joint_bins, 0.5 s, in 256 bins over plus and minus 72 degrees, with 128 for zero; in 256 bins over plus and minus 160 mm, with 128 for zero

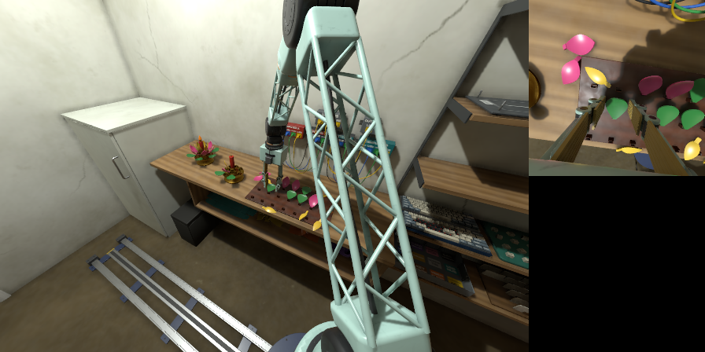R joints 10 40 104 3 38 36, 773 -119 44, -3 4 -100, -74 -67 0, 58. Torso joints 18. Base. Head -20 37. Camera 62 181 682, 75 -27 -60, -34 -94 0

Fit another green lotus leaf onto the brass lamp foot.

128 128 128 128 128 128 56 128 128 128 128 128 128
